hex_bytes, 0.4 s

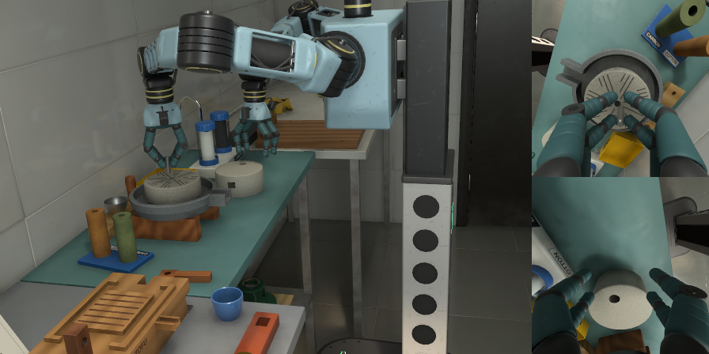R -62 474 1580, -5 100 -7, 81 0 -59, 76, tips 19 -46 131, 19 46 131, -19 46 131, -19 -46 131. L -250 392 1269, -1 100 0, -98 -1 -21, 7, tips 19 12 131, 19 -11 131, -19 -13 131, -19 13 131. Base. Camera 1367, -2 33 94, 100 7 0

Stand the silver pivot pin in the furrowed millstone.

8008008008008008005148008008008008008008008008008008008008037EA80C808810800EF68008008008008008008008008008007F1802800800800
